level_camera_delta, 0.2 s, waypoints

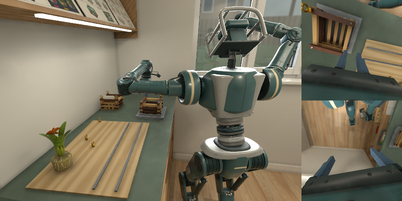R 549 93 1130, 0 100 0, -99 0 -12, 110. L -34 357 1138, -1 100 1, -14 1 -99, 28. Base. Camera 550, -1 34 94, 100 2 0

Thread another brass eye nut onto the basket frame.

R500500500 L465504456499478500500 B500500500
